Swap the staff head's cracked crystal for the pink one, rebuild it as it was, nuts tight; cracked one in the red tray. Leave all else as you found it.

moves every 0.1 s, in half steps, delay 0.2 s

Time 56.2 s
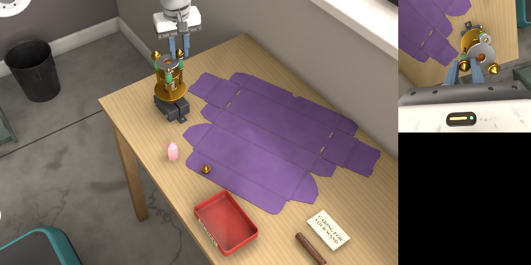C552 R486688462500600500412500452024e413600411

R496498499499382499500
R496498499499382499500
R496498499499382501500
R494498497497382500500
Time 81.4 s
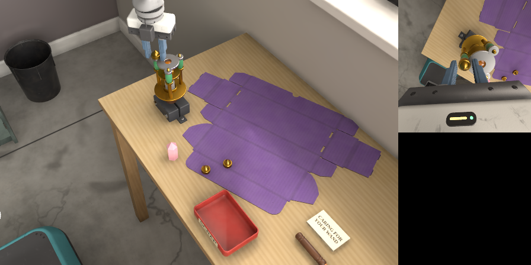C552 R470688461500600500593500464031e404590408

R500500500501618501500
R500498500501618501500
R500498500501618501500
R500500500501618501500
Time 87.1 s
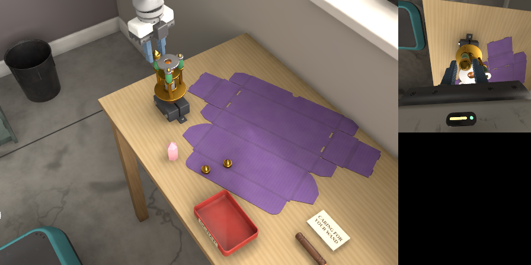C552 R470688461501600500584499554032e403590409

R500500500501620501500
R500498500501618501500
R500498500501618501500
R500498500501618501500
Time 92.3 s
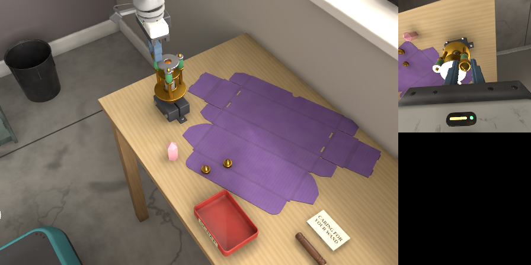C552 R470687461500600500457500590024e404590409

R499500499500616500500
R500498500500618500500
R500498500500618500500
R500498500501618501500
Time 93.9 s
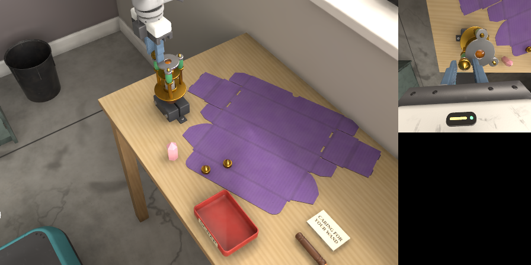C552 R470687461500600500555500416032e403589408

R500500500500620500500
R500498500500618500500
R500498500501618501500
R500500500503618500500
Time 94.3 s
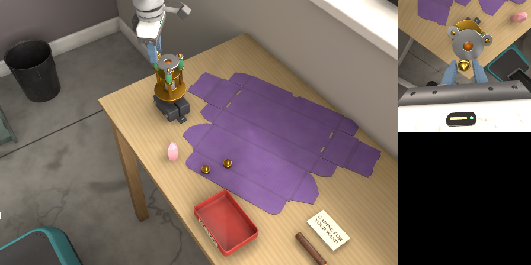C552 R470687461500600500464500407032e404590409

R500500500500618500500
R499500499500602500485
R500500500500526500500
R500498500500440500500
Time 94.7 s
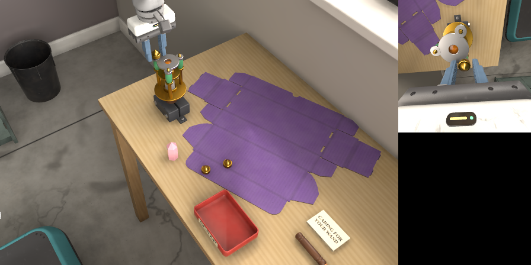C552 R470687461500600500407500463032e404590409

R500498500500392500500
R497498500500382500500
R497498500499382499500
R497498500499382499500
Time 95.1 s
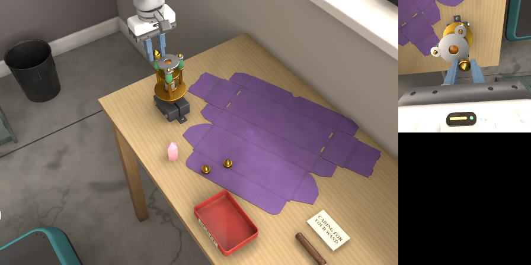C552 R470687461500600500421500438024e404590409

R497498500499380499504
R497498497500380500500
R497498497499382499500
R497498497499382499500
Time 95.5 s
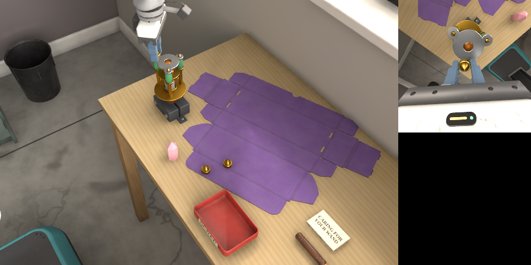C552 R470687461500600500493500400024e404590409

R497498497499382499500
R497498497497382500500
R497498497499382499500
R497498497499382499500
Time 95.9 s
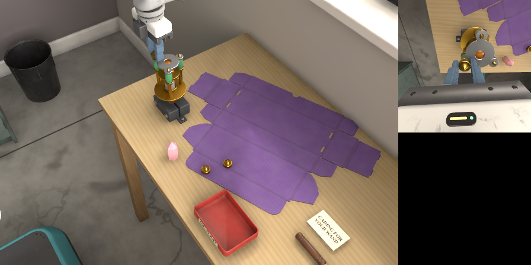C552 R470687461500600501576501435024e404590408

R497498497497382497500
R499498496497382497500
R499498496499380499500
R499500496499380499500
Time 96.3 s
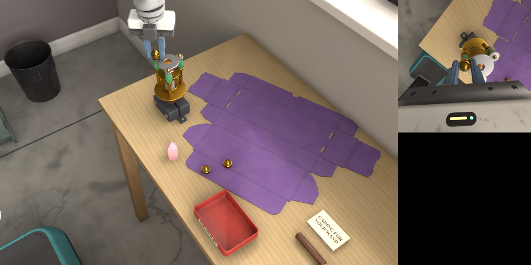C552 R470687461500600501599500513024e404590409

R500500497499382499500
R500498497499382499500
R500496497499382499500
R500494497499382499500
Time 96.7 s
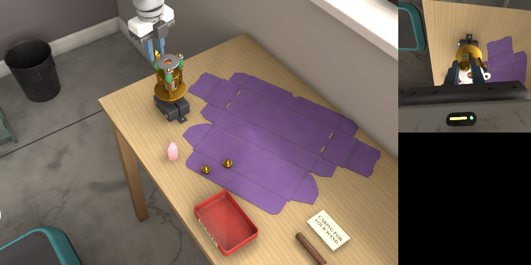C552 R470687461500600500557500582024e404590409

R499494499499382499500
R499494499499390499500
R500496500500428500500
hold
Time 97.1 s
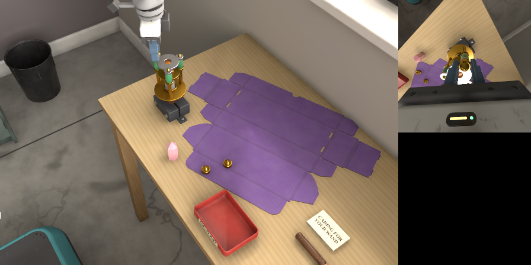C552 R470687461500600500478500597024e403589408

hold
R500500500500500500500
R499496499500506500500
R500482497500536500500
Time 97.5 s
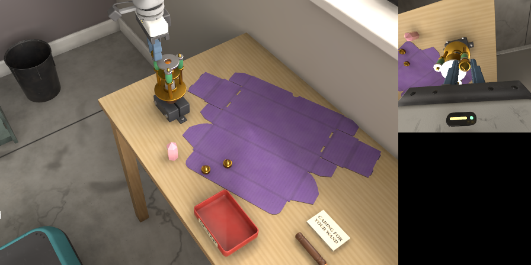C552 R470686461500600500457500590024e403589408

R502466493500568500500
R509460475500588500500
R516468451500592500500
R526492424501592501500
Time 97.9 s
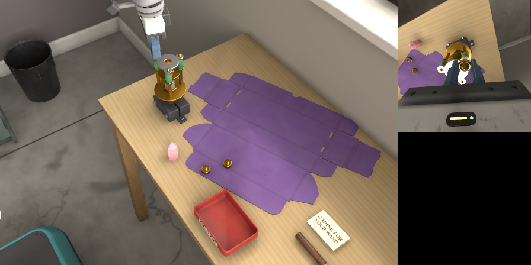C552 R470683460500600500479500598024e403588407

R532514407501592501500
R534532400500592500500
R534542400499590501500
R532550404499590501500
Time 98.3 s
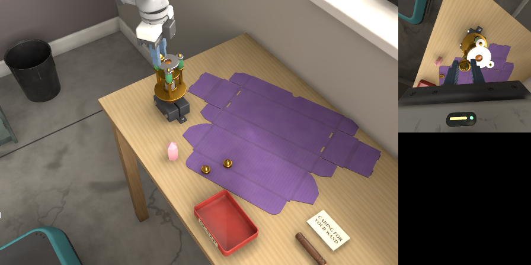C552 R476682444500600501550500586024e404585398

R532556404500592500500
R532560407499592499500
R529562410500592500500
R529566413500592500500
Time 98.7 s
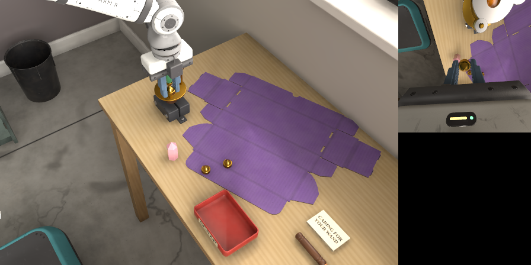C552 R481691427499600500589500546024e408586393

R528570414500592500500
R528572417500590500500
R528576420500590500500
R525582425500592500500
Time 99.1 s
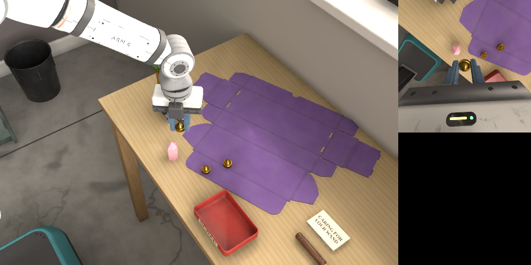C552 R487704409500600500598500482024e416590386

R522584434500592500500
R516584451500592500500
R512578466500588500500
R506554483500574500500
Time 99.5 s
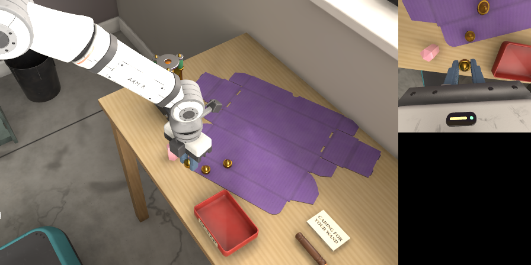C552 R493723393500600500562501421024e428602379

R501528496500556500500
R500512500499532499500
R497512500
R500512500
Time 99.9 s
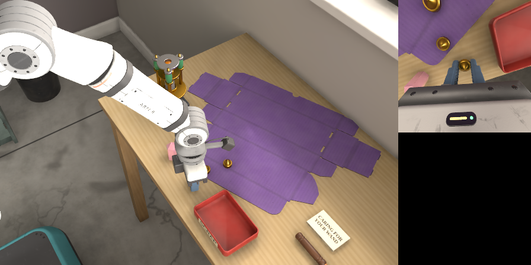C552 R494732389500600500522500402024e431606379

R500508500
R500504500
hold
hold
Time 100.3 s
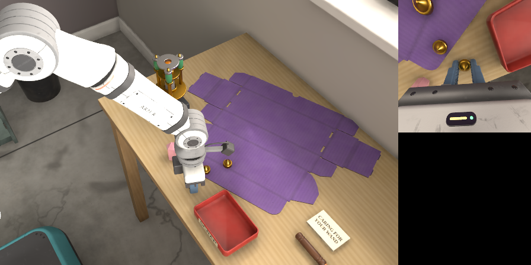C552 R494735389500600500516500401024e432608379

R500502500500500500515
R500502500500500500513
hold
hold
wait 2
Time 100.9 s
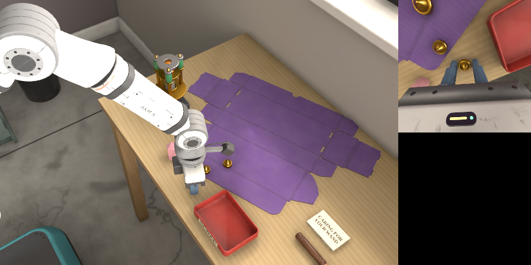C552 R494735389500600500516500401036e432608379

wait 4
R499482501
R499460501500498500500
R497428508500492500500
R494408517500480500540
R492398535500464500500
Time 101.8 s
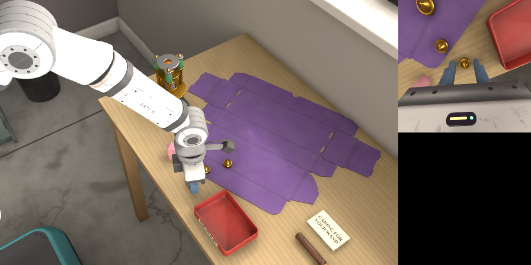C552 R494731390500600500517500401037e431605379

R488400551500452500500
R484406566500446500500
R479414576500442500500
R479422585500442500500
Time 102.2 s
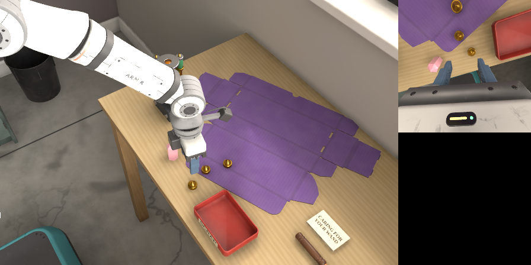C552 R493712396500600500538500408057e422595381

R479430590499444501500
R476438596499444501500
R475444600500444500500
R473450601500444500500
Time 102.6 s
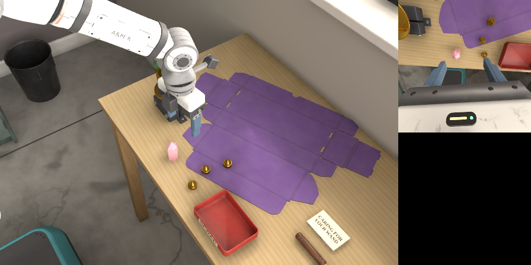C552 R489696413500600500572500430077e413588387

R473456604501444501500
R473464607501442501500
R473472607500444500500
R476486596500446500500
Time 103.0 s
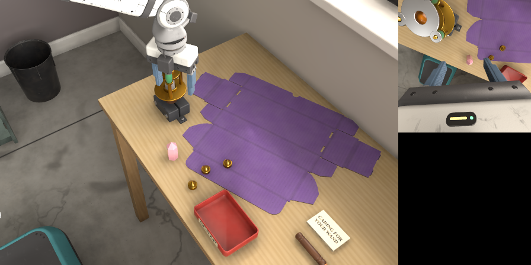C552 R483685433500600500593500464077e408587395

R481502580500452500500
R488524548500470500500
R494544523
R499560504
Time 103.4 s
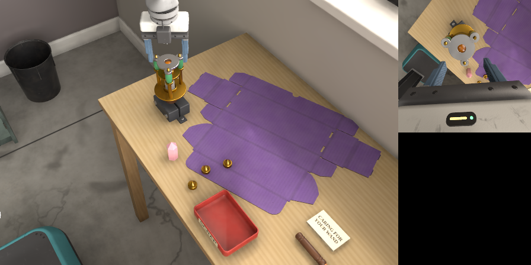C552 R479682453500600500600500502077e407590404

R500570500
R500562500
R500548500
R500524500
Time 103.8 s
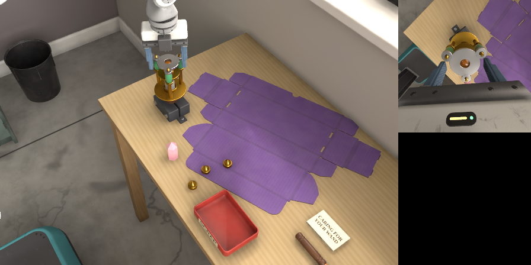C552 R478695456500600499600500506077e410595408

hold
hold
hold
hold
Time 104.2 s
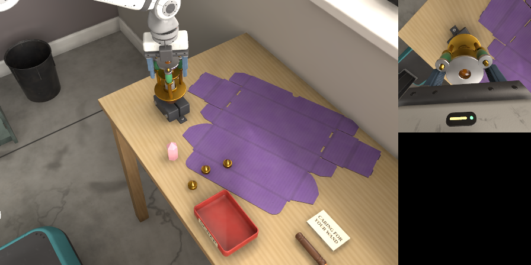C552 R478699456500600500600500506077e411596409

R499500499500500500476
hold
R500500500
hold
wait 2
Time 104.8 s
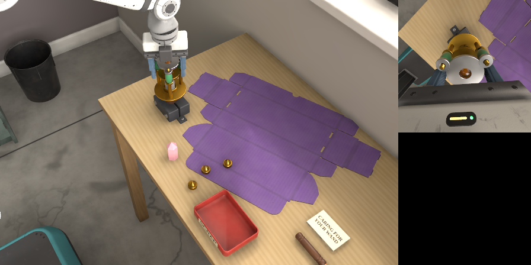C552 R478699456500600500600500506064e411596409

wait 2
R500486500
R500470500
R500448500
R499434499
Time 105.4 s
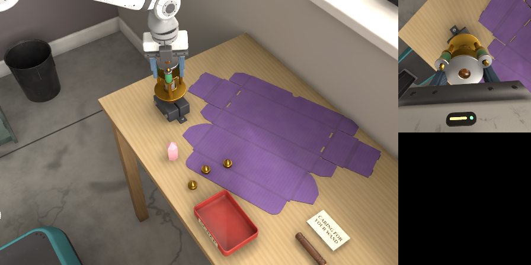C552 R478699456500600499600500506061e411596409

R499430499
R499434499
R504438493501504501500
R513446487501512501500
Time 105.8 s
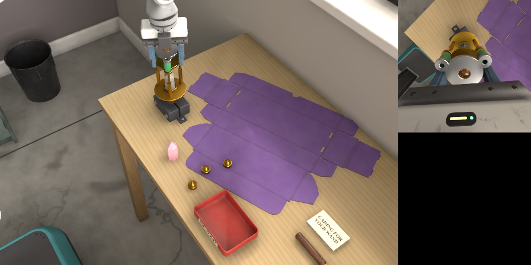C552 R478688456500600500600500506061e408592407

R527466473500528500500
R539488460500540500500
R550516446500544500500
R557538439500546500500
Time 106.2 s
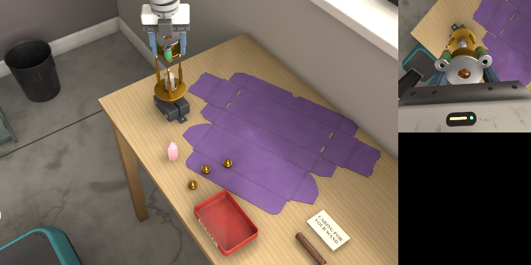C552 R482678452500600500600500493061e408590403

R557560441500546500500
R552570447500546500500
R543580452500546500500
R539586460501546499500
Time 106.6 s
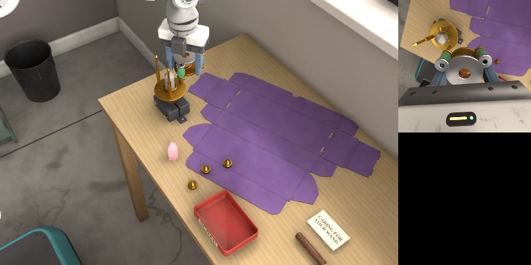C552 R493687440499600500592501461061e417597400

R533592465501546499500
R527596471500546500500
R519596479500546500500
R514596486500546500500
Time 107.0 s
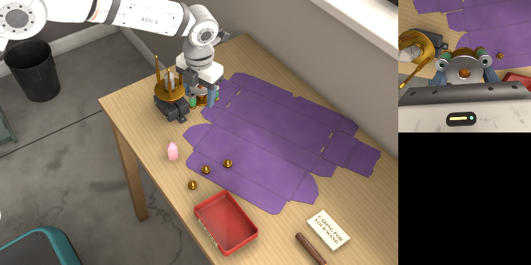C552 R500706432499600500575501434061e426607399

R510586490501544499500
R504572493501542499500
R500552497499528499500
R499538499
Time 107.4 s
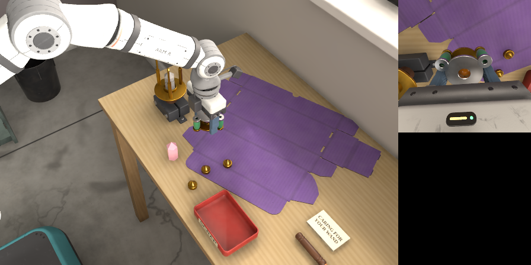C552 R503723430499600500553501415061e431615399

R499526501500500500500
R500518500
R500510500
R500506500
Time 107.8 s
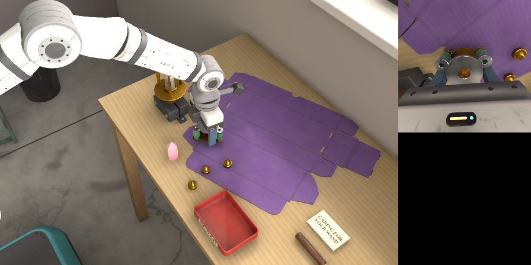C552 R503733429500600500542500409061e433621400

hold
hold
R500502500500500500515
hold
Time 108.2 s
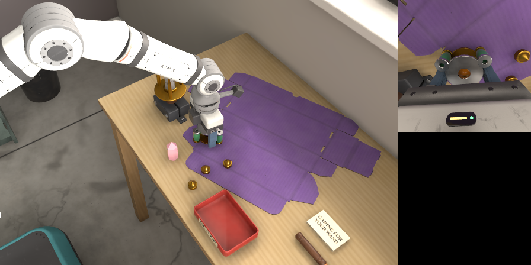C552 R503734429500600500542500409061e434622400

hold
hold
hold
hold
hold
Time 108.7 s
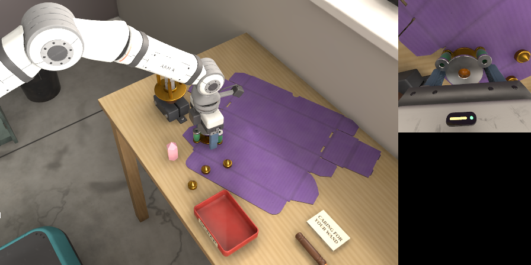C552 R503734430500600500542500409076e434622400

hold
R499484499
R499464499
R500440500
R499430501
R494422506
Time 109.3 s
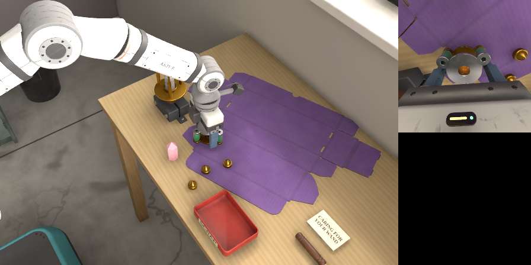C552 R503731429500600500542500409076e433620400

R486418514500498500464
R474410525500496500500
R467404535500494500500
R460402542500492500500
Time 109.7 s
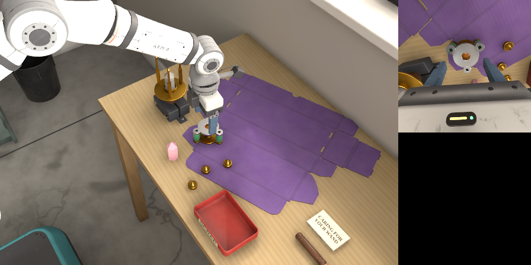C552 R502716431500600500543500410076e428611399

R456404546500492500500
R453408549500492500500
R451412553500492500500
R448420556500492503500
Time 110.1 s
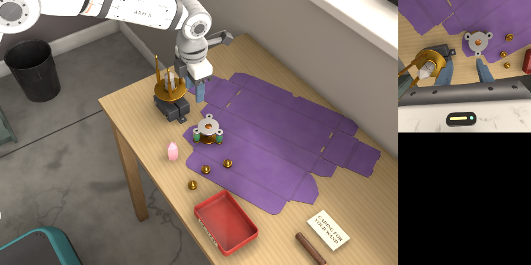C552 R495696439501600500547500412043e419599401

R447430557500492503500
R451456553500492500500
R460488545500492500500
R473530529
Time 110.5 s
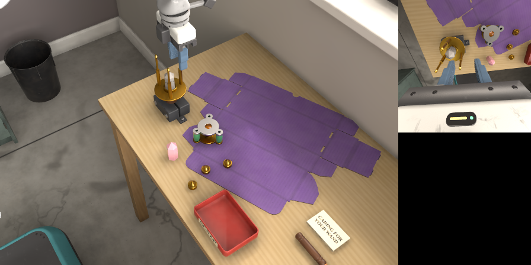C552 R484680450500600500552500415040e410592403

R486560517501498501500
R493576507
R497578503500498500500
R500578500
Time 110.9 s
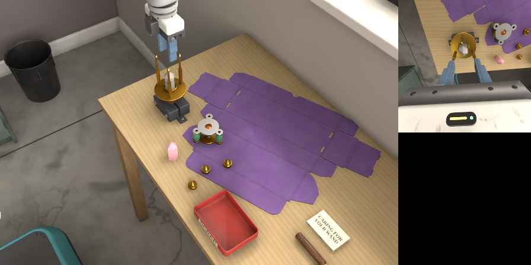C552 R478684457500600500555500417040e407592407

R500576500
R500562500
R500546500
R500524500
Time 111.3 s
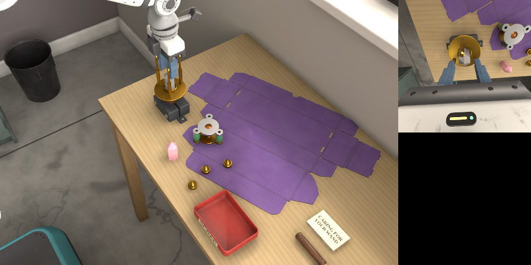C552 R478700457500600500556500417040e411597410

hold
hold
hold
hold
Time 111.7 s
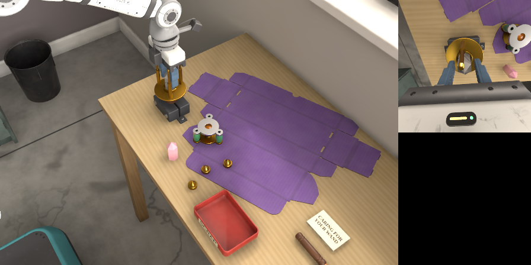C552 R478706457500600500556500417040e413600411

R500500500500500500479
hold
hold
hold
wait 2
